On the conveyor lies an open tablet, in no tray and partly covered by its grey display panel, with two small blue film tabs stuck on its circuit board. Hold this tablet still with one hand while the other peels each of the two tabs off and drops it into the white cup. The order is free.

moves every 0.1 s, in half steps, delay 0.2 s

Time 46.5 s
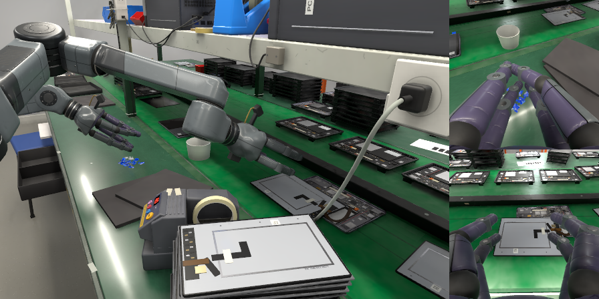C524 R537591446575550544551500414099t522441676i522559676m478559676r478441676e392522446 L419601499583556507509500400000t522480673i522466689m478489687r478511687e262579471

hold
hold
hold
hold
hold
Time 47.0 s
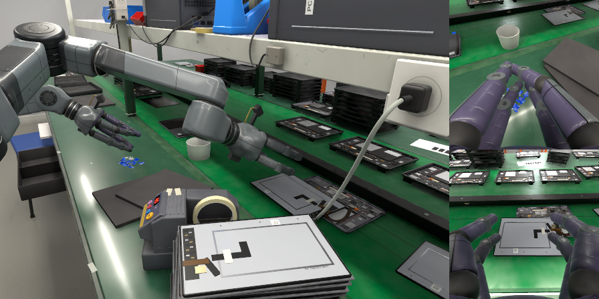C524 R537591446575550544551500414099t522441676i522559676m478559676r478441676e392522446 L419601499583556507509500400000t522480673i522466689m478489687r478511687e262579471

done
